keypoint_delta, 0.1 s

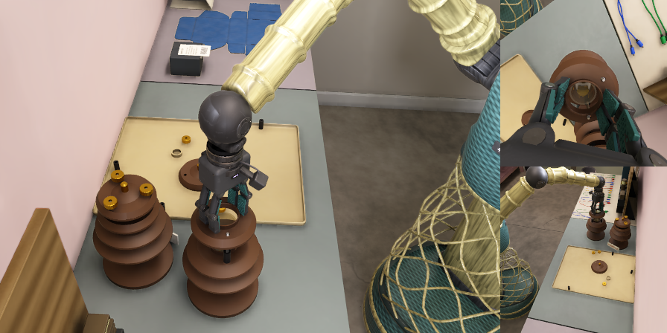R -19 696 605, 0 100 0, -74 0 -67, 59. Base. Camera 1765, 3 69 73, 100 -5 0

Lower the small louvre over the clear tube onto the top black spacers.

R500508500492500494506500507 B500500500
